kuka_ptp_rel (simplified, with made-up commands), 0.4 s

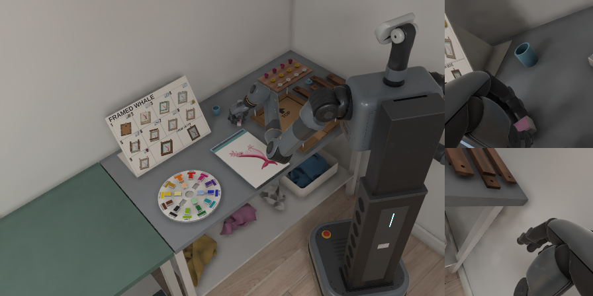R joints -43 21 -41 135 -42 -67 63, 292 -171 819, 1 1 -100, 92 -39 1, 96, tips 17 -13 122, 29 106 123, 6 107 125, -18 107 121. L joints 2 32 -5 94 -5 -88 82, 502 490 822, 0 0 -100, -26 -96 0, 18, tips 17 -29 124, 25 -63 125, 6 -64 124, -13 -40 67. Torso joints 690. Base. Camera -1047 619 2252, 69 -1 -72, -12 -99 -10

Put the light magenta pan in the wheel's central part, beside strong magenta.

R: PTP_REL {A1 -0.07, A2 0.04, A3 0.00, A4 0.04, A5 -0.03, A6 0.05, A7 0.04}
L: PTP_REL {A1 -0.39, A2 0.36, A3 0.77, A4 1.66, A5 0.40, A6 -1.18, A7 -0.72}
L: GRIP(0.8)
L: SET_thumb({thumb_x 1.2, thumb_y -13.2, thumb_z -4.4})
L: SET_index({index_x 0.3, index_y 3.7, index_z -2.0})
L: SET_middle({middle_x 0.0, middle_y 3.4, middle_z -2.1})
L: SET_ring({ring_x 0.1, ring_y 0.2, ring_z -2.5})
